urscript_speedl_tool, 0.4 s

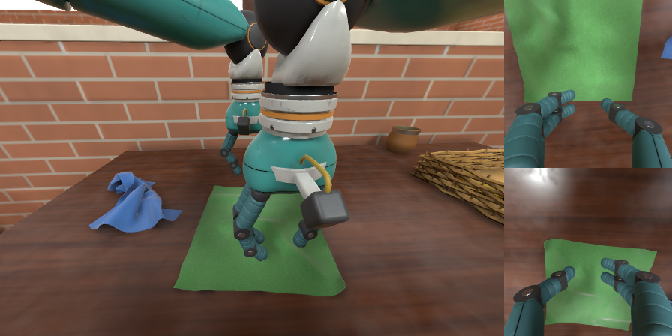R 37 187 148, 0 100 1, -99 0 -13, 37, tips 0 -28 146, 12 26 147, -12 26 147. L -5 185 331, 2 100 -1, -99 2 13, 37, tips 0 27 146, 12 -26 147, -12 -26 147. Base. Head 0 29. Camera 260, 0 48 88, 100 0 0

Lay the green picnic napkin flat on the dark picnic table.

speedl(in_tool([-0.005, 0.037, 0.007, -0.01, 0.00, 0.30]), a=5) # right
rq_move(180) # right
set_thumb([0.000, 0.000, 0.000]) # right
set_index([0.000, 0.000, 0.000]) # right
set_middle([0.000, 0.000, 0.000]) # right
speedl(in_tool([-0.032, -0.051, 0.008, 0.02, 0.00, -0.29]), a=5) # left
rq_move(180) # left
set_thumb([0.000, 0.000, 0.000]) # left
set_index([0.000, 0.000, 0.000]) # left
set_middle([0.000, 0.000, 0.000]) # left
set_base([0.000, 0.000, 0.000])
set_head([0.00, 0.00])
